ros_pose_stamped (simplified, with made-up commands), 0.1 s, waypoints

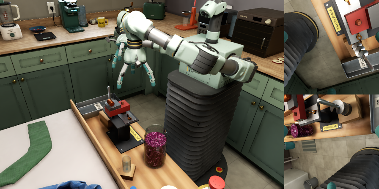R 449 -207 280, 41 50 -76, -62 -46 -63, 142, tips 0 -82 147, 71 41 147, -71 41 147. L 523 -18 289, 0 0 -100, 100 0 0, 142, tips 0 82 147, 71 -41 147, -71 -41 147. Base. Camera 1003 623 725, -53 -65 -54, -78 62 1
right_pose: {position: {x: 0.4491, y: -0.2069, z: 0.2804}, orientation: {x: -0.850, y: 0.399, z: -0.085, w: 0.332}}
right_gripper: {position: 0.1421}
right_thumb: {thumb_x: 0.0000, thumb_y: -0.0819, thumb_z: 0.1467}
right_index: {index_x: 0.0707, index_y: 0.0408, index_z: 0.1467}
right_middle: {middle_x: -0.0707, middle_y: 0.0408, middle_z: 0.1467}
left_pose: {position: {x: 0.5231, y: -0.0176, z: 0.2895}, orientation: {x: -0.707, y: -0.707, z: 0.001, w: 0.002}}
left_gripper: {position: 0.1421}
left_thumb: {thumb_x: 0.0000, thumb_y: 0.0820, thumb_z: 0.1466}
left_index: {index_x: 0.0711, index_y: -0.0410, index_z: 0.1465}
left_middle: {middle_x: -0.0711, middle_y: -0.0410, middle_z: 0.1465}
base: {forward: 0.0000, left: 0.0000, turn_left: 0.000}

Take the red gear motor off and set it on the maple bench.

right_pose: {position: {x: 0.4481, y: -0.2086, z: 0.2804}, orientation: {x: -0.850, y: 0.399, z: -0.085, w: 0.334}}
right_thumb: {thumb_x: 0.0000, thumb_y: -0.0818, thumb_z: 0.1467}
right_middle: {middle_x: -0.0707, middle_y: 0.0408, middle_z: 0.1468}
left_pose: {position: {x: 0.5219, y: -0.0195, z: 0.2901}, orientation: {x: -0.707, y: -0.707, z: -0.001, w: 0.002}}
base: {forward: 0.0772, left: 0.0541, turn_left: -0.082}
